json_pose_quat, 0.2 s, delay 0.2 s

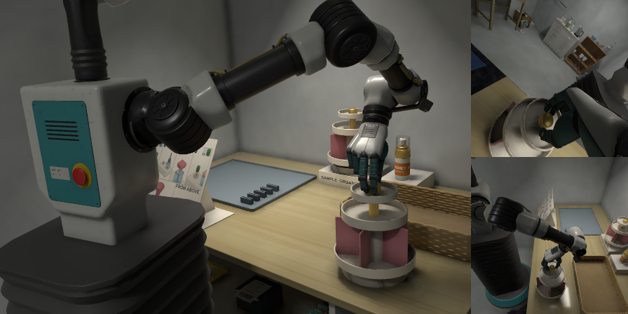R 344 -469 1025, 0 0 -100, -99 12 0, 32, tips 15 23 125, 24 70 126, 6 70 126, -10 41 59, -22 41 53. Base. Camera -636 -664 1399, 84 47 -28, 46 -88 -9
{"arm": {"position": [0.344, -0.469, 1.025], "rotation": [0.001, -0.664, 0.748, 0.000], "gripper": 0.032, "thumb": [0.015, 0.023, 0.125], "index": [0.024, 0.070, 0.126], "middle": [0.006, 0.070, 0.126], "ring": [-0.010, 0.041, 0.059], "little": [-0.022, 0.041, 0.053]}, "base": [0.000, 0.000, 0.000]}

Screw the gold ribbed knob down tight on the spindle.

{"arm": {"position": [0.344, -0.468, 1.025], "rotation": [-0.002, -0.909, 0.416, 0.000], "gripper": 0.030, "thumb": [0.015, 0.024, 0.125], "index": [0.024, 0.069, 0.126], "ring": [-0.010, 0.041, 0.062], "little": [-0.021, 0.040, 0.058]}}
